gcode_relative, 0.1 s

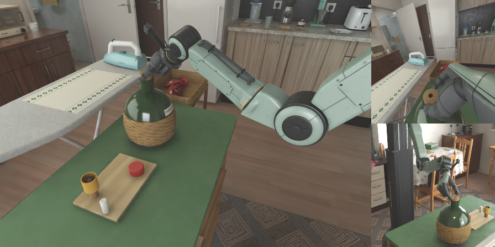R 786 -250 282, 69 8 -72, 11 -99 0, 24, tips 20 25 149, 20 84 150, 8 54 76, -14 52 68. Camera 380 417 588, 30 -77 -56, -93 -36 1

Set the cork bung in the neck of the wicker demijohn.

G91 G1 X0.0 Y0.0 Z0.0 A0.0 B0.0 C0.0 S25.5
M100 (thumb) 0.1 -2.5 0.5
M100 (index) 0.0 2.5 0.5
